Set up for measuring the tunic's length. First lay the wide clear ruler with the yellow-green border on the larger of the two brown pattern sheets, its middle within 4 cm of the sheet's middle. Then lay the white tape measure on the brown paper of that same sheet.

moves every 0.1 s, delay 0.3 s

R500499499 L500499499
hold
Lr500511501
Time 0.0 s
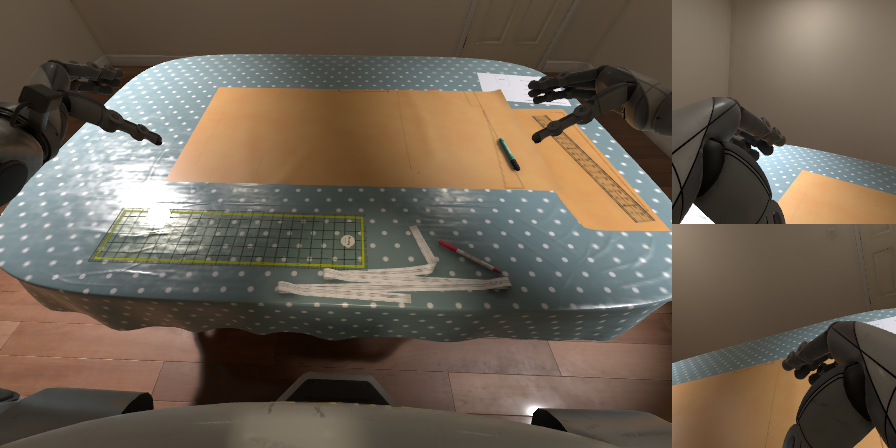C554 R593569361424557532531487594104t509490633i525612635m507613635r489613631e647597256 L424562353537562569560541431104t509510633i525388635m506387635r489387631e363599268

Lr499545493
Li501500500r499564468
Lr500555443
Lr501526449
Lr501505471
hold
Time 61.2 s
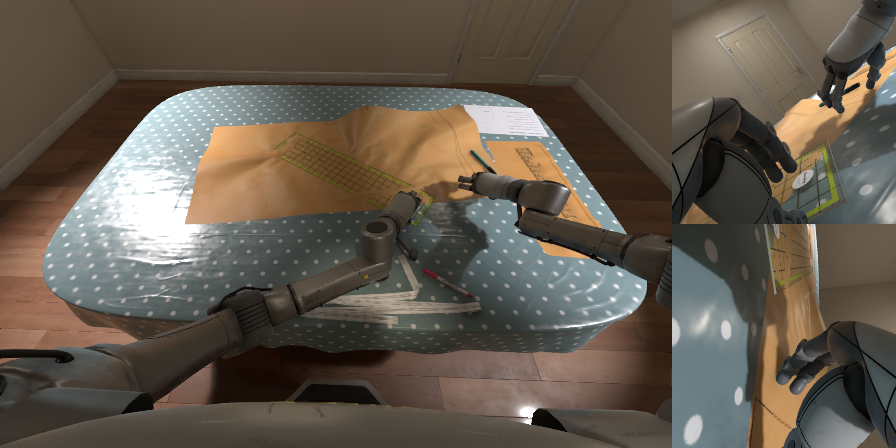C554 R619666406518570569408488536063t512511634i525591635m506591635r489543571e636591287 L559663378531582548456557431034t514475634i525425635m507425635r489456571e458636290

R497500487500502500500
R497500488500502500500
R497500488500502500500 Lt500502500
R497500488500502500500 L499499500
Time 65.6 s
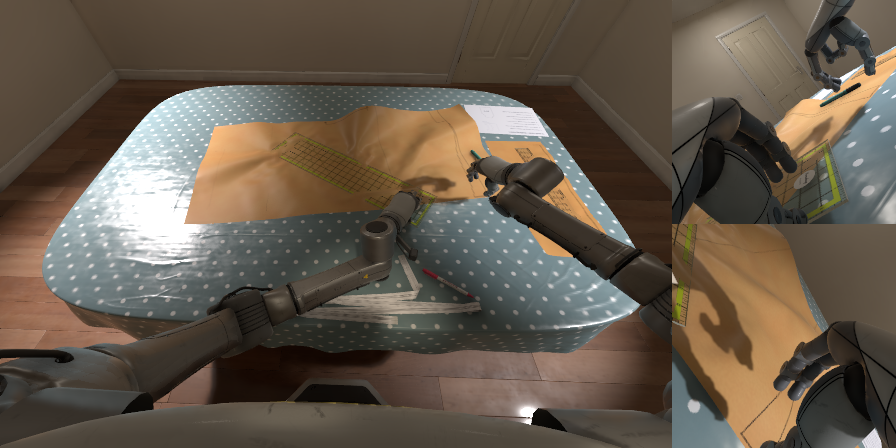C554 R617657401523594526466482592047t513519634i525583635m506583635r490543572e635601279 L559662378531582548456557431033t514474634i525425635m507425635r489456571e457636290

R501496516494516508500e483495526
R502498516494515508500e482494527
R502498516494513508500
R501501517495510506500
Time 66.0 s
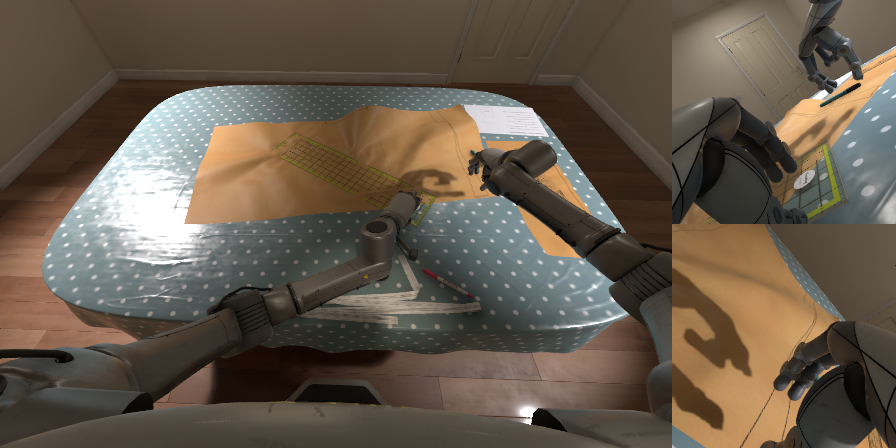C554 R617656409512599511493489599047t513519634i525583635m506583635r490543572e627601291 L559662378531582548456557431033t514474634i525425635m507425635r489456571e457636290

R500503517497507504500
R500504513499504501500
R500503508
R500501503
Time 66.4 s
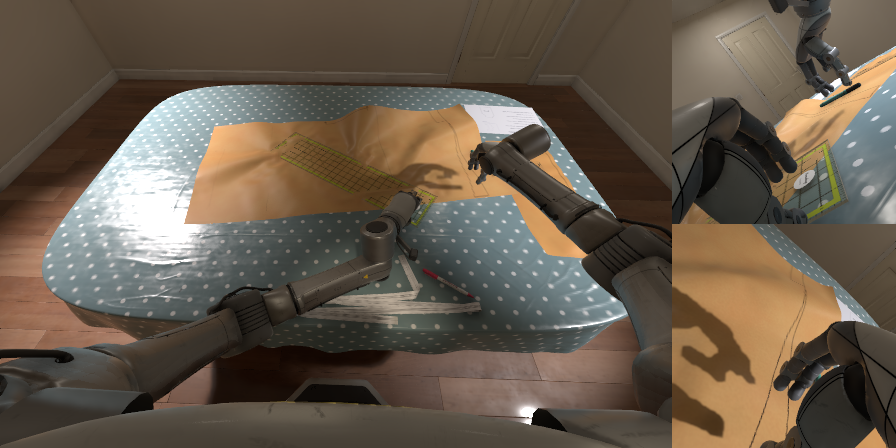C554 R618657415504600503509497600047t513519634i525583635m506583635r490543572e621599299 L559662378531582549456557431033t514474634i525425635m507425635r489456571e457636290

R500499500
hold
hold
hold
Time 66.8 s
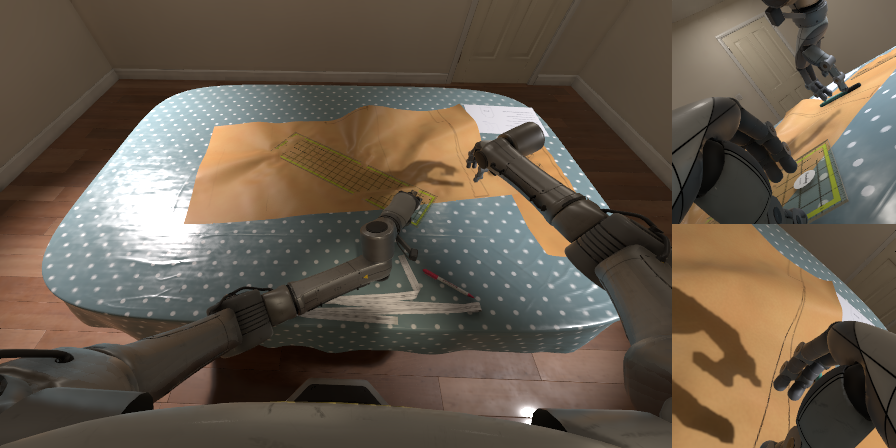C554 R619659418504600502511497599047t513519634i525583635m506583635r490543572e616598304 L559662378531582548456557431033t514474634i525425635m507425635r489456571e457636290

hold
hold
R498498499
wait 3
R499502498 L498498498
R499507498 L498498497
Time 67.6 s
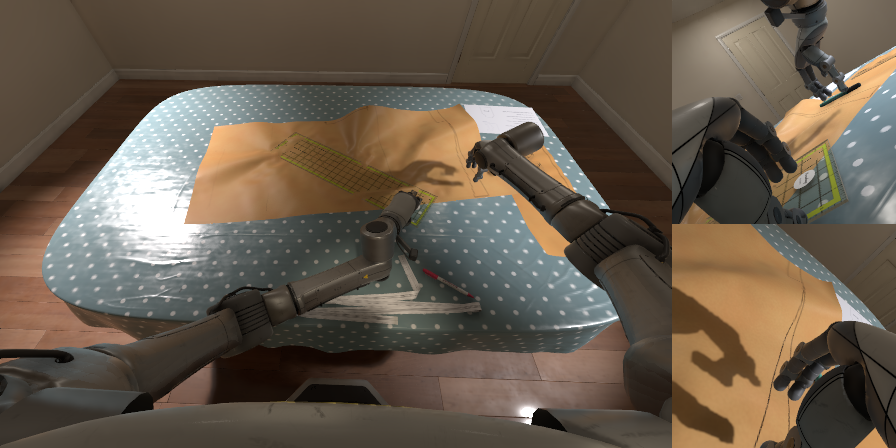C554 R618659418504600503511497599047t513519634i525583635m506583635r490543572e616598304 L559662378531582548456557431033t514474634i525425635m507425635r489456571e457636290

R499512499 L498499496
R499514499 L498499496
R499511499 L497499496
R499507498 L497499496
R499505497 L497499495
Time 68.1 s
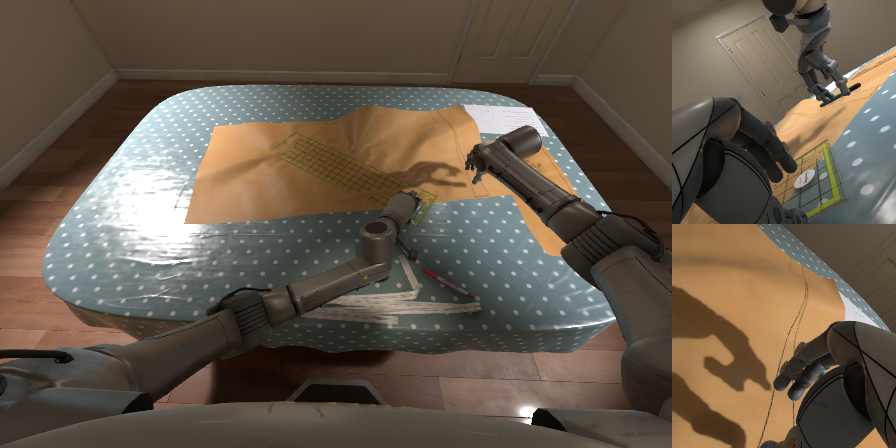C554 R618662418504600503511497599047t513519634i525583635m506583635r490543572e614599304 L559662377531582548456557431033t514474634i525425635m507425635r489456571e457636290

R499504497 L498499495
R499503495 L498499495
R498503493t500499501 L498499496
R498503491500501501500t499497501 L497499496
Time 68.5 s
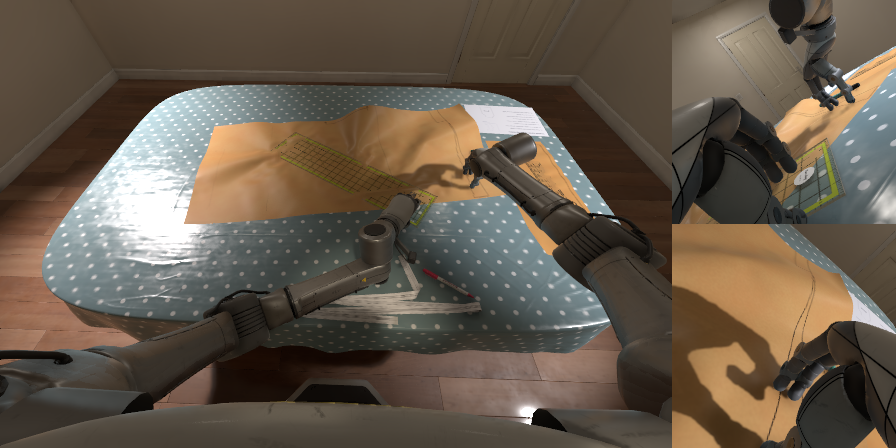C554 R618666418504600503511497599047t513519634i525583635m506583635r490543572e612601305 L558662376531582549456557431033t514474634i525425635m507425635r489456571e456637289

R498503489500502501500 L496499495
R498503487500502500500t499493501 L496499494
R498503486500502500500t499491501 L496499493
R498503486500502500500t498490501 L496499493e495501500
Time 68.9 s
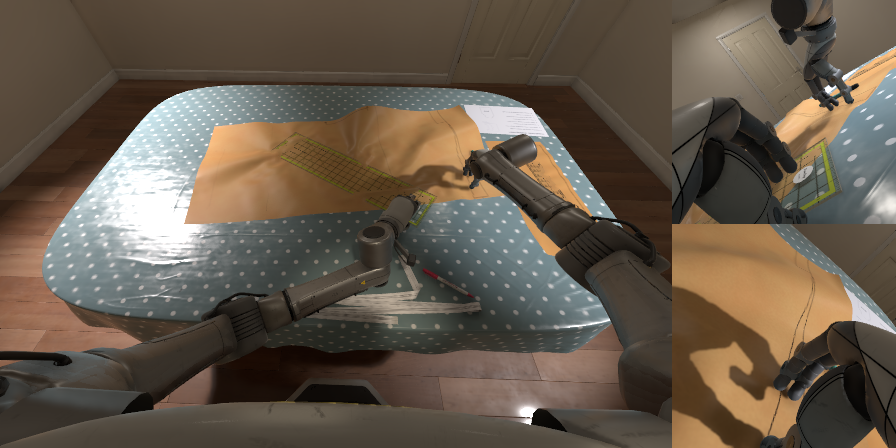C554 R618666416503600502512497599043t514524633i525583635m506583635r490543572e615602302 L557662374531582548456557431033t514474634i525425635m507425635r489456571e454638287

R498503486500502500500t498490501 L496499493
R498503486t498490501 L496499493
R499503486500502500500t498490501 L496500493
R499503486 L497499494
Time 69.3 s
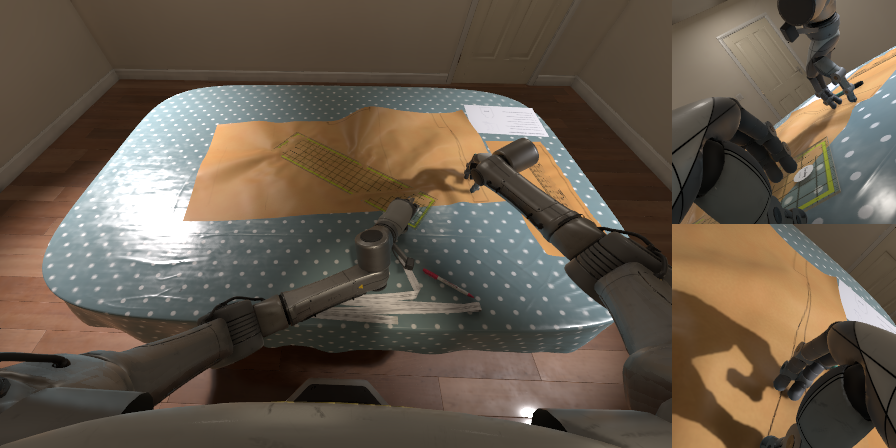C554 R618666412503600502514497599044t514523634i525583635m506583635r490543572e617604298 L556662372531582549456557431033t514474634i525425635m507425635r489456571e453639287

R498504487500502500500 L497499494
R498504486500502499500 L496499493
R498504486501502500500t499493500 L495499493
R499504486501502500500 L496499494
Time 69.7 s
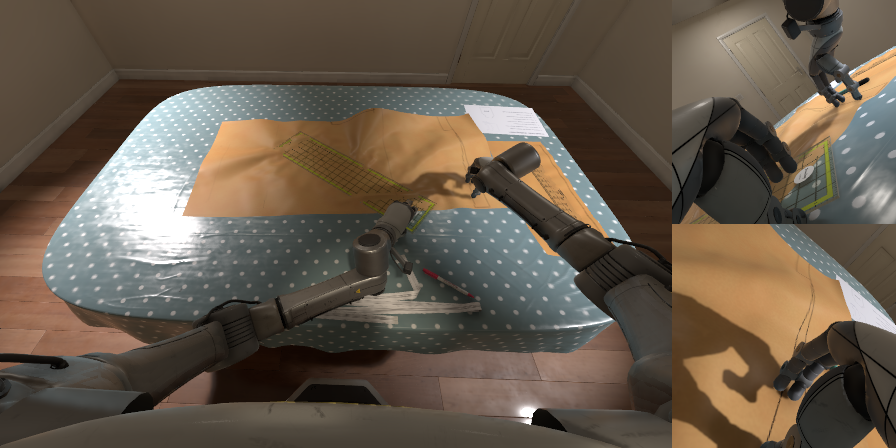C554 R617666408503600502516497599048t513518635i525583635m506583635r490543572e621606294 L554662369531582549456558431033t514474634i525425635m507425635r489456571e451640285

R499504486500502500500 L497500494
R498504486 L497499493
R498504486500502500500 L496499493
R498504486e504503491 L496499493
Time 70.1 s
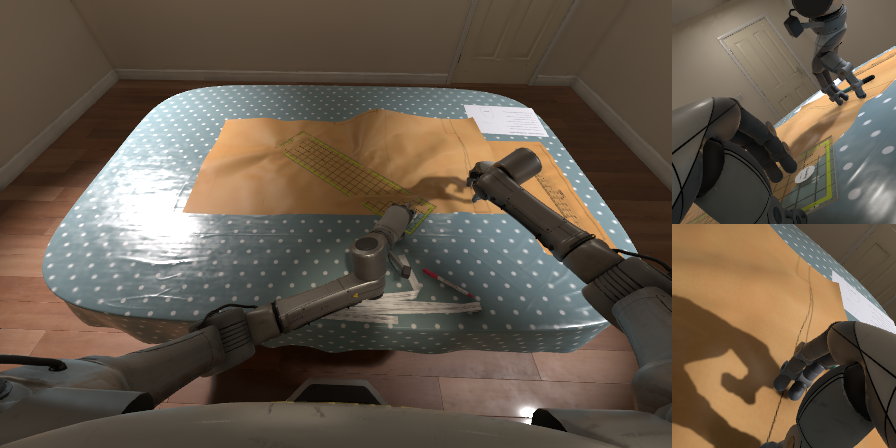C554 R616666402503600503520497598049t513518634i525583635m506583635r490543572e623608288 L553662366531582549456557431033t514474634i525425635m507425635r489456571e449641283

R498504486500502499500t499494500e504503491 L496500493
R498504487500502499500 L496499493
R498504486500502500500 L496499494
R498503486 L496499494
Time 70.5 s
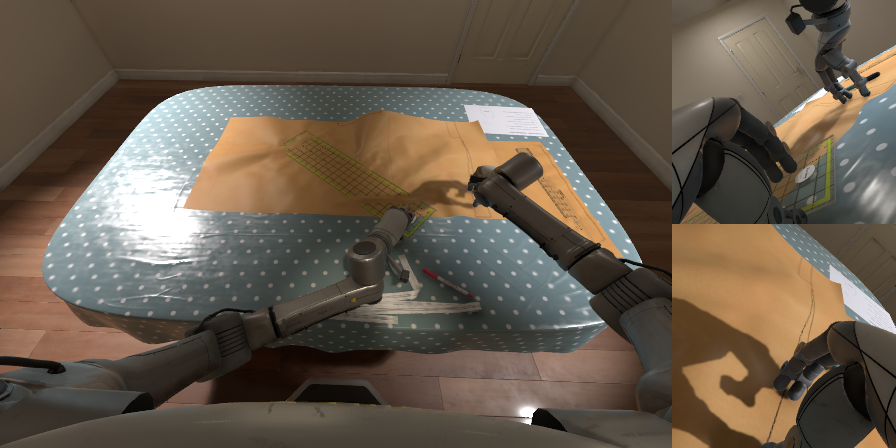C554 R616666398503600502522497598049t513518634i525583635m506583635r490543572e625609285 L552662364531582548456557431033t514474634i525425635m507425635r489456571e447642281

R499503487501502500500 L497499494
R499503490 L497499495
R499504492500501500500 L498500496
Rt499494500
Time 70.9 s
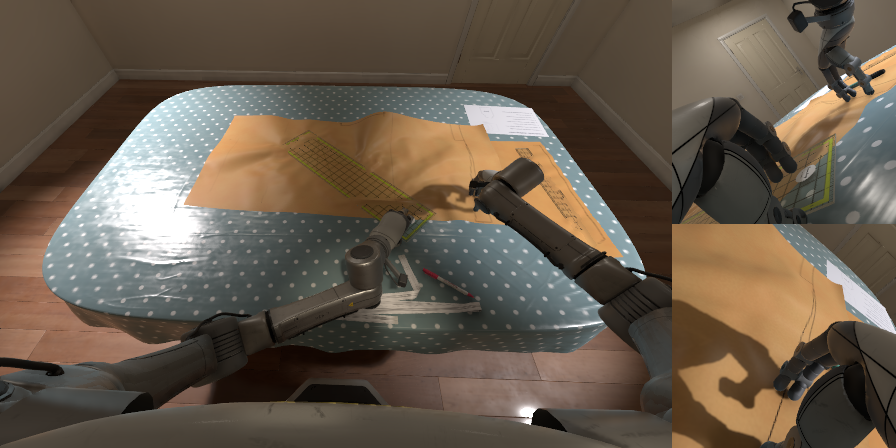C554 R615666393503600502524497597049t513518634i525583635m506583635r490543572e627610281 L550662361531582549456557431033t514474634i525425635m507425635r489456571e446643279

hold
hold
hold
Rt500501500i500498500m500498500r500500499
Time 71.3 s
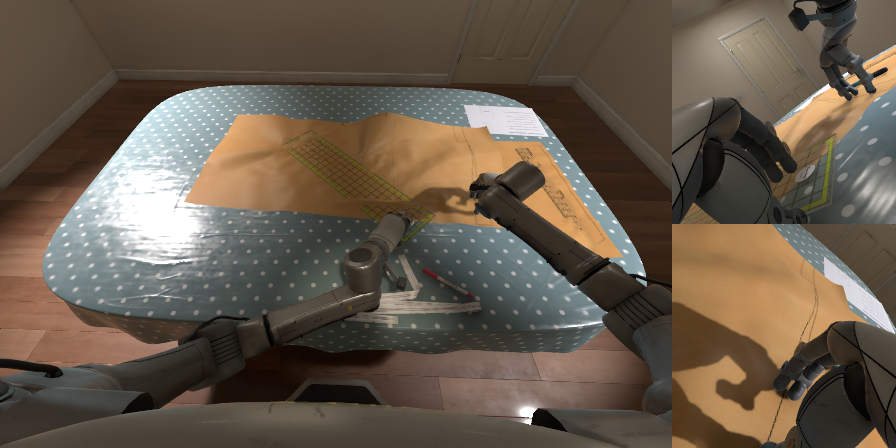C554 R615666391503600502526497597048t513518634i525583635m506583635r490543572e628611279 L549662360531582548456557431033t514474634i525425635m507425635r489456571e445643278

Rt500507500i500496500m500496500r500500497
Rt500510499i500495499m500495499
Rt500508499r500500497
Rt500507500i500498500r500500497
Rt500504500r500500497
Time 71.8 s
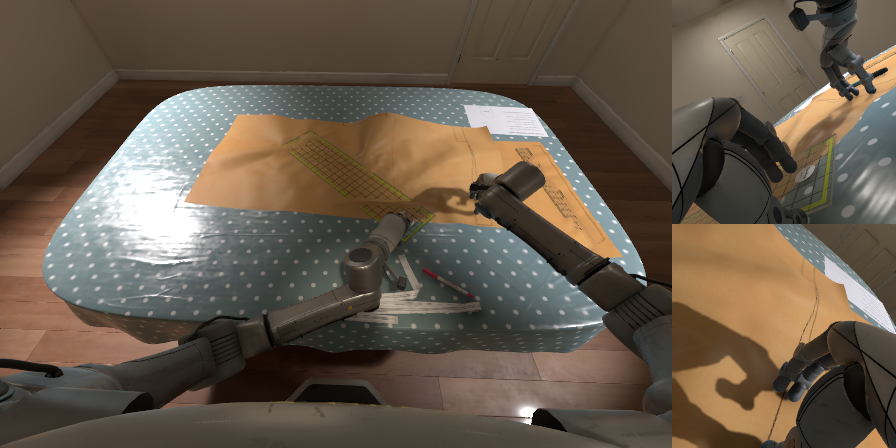C554 R615666391503600502526498597044t514520633i525580635m506580635r490543570e628611279 L549662360531582549456557431033t514474634i525425635m507425635r489456571e445643279

Rt500502501m500500501r500500497
Rt500498500i500503500m500503501r500500505
Rt499495501i500505501m500505501
Rt499495500i500505500
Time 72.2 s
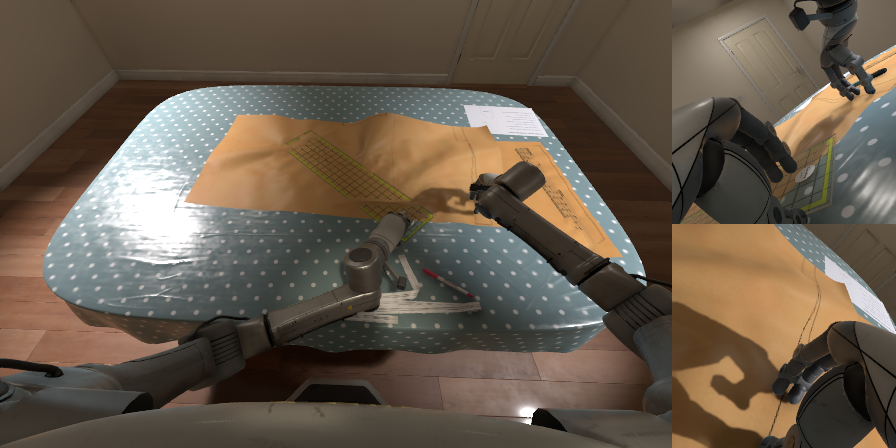C554 R615666391503600501526498597039t514523634i525578635m506578634r490543566e628611279 L550662360531582549456557431033t514474634i525425635m507425635r489456571e445643279

Rt499495500
Rt499494501
hold
Rt499494501 L499500499
